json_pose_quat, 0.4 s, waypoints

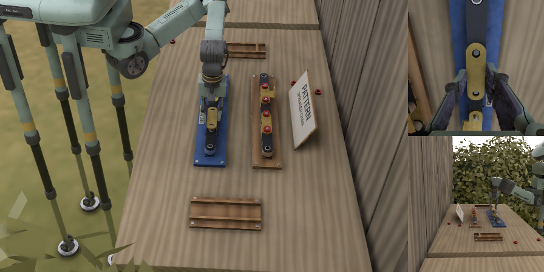R 542 -113 75, 0 0 -100, -99 -15 0, 31. Base. Camera 777 -1319 1125, -16 71 -68, 98 21 -1
{"arm": {"position": [0.542, -0.113, 0.075], "rotation": [0.000, 0.759, -0.651, 0.000], "gripper": 0.031}, "base": [0.000, 0.000, 0.000]}

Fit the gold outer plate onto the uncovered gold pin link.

{"arm": {"position": [0.542, -0.113, 0.065], "rotation": [0.000, 0.760, -0.650, 0.001], "gripper": 0.019}}
